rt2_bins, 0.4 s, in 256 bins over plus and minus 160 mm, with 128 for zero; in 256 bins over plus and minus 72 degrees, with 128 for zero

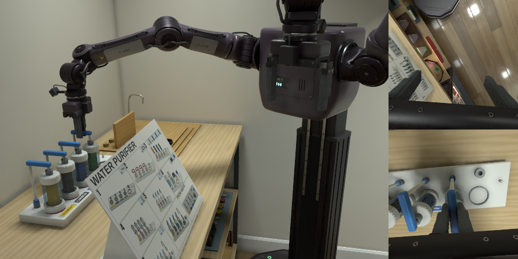R 605 -515 961, 0 0 -100, -83 -56 0, 13. L 462 221 1178, 0 0 -100, 0 100 0, 110. Base. Camera 1113 620 1363, -64 -70 -32, -73 68 -2

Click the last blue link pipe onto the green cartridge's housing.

0 128 128 120 128 128 128 255 128 128 128 128 128 128 0 128 128 128
